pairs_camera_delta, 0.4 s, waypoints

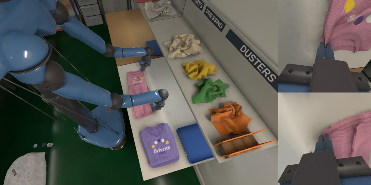R 117 135 1059, -17 55 82, -96 8 -25, 4. L 35 -216 1268, -18 55 82, -96 7 -26, 4. Base. Camera 1002, -3 -51 -86

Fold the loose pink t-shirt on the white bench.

R: position x=+8 y=-1 z=+1 grip=+2 | L: position x=+3 y=-1 z=+1 grip=+1 | base forward=+0 left=+0 turn_left=+0.0
